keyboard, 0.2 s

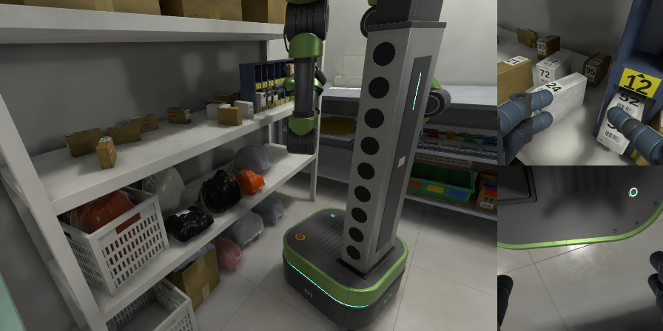R 561 668 1107, 0 100 0, -61 0 79, 126, tips 0 -75 146, 12 74 147, -12 74 147. L 78 176 1233, -95 27 17, 16 -3 99, 51, tips 0 35 145, 12 -34 147, -12 -34 147. Base. Camera 1114, -2 41 91, 100 6 0

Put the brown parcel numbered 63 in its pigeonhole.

L> a39 r2 s22 q7 j1
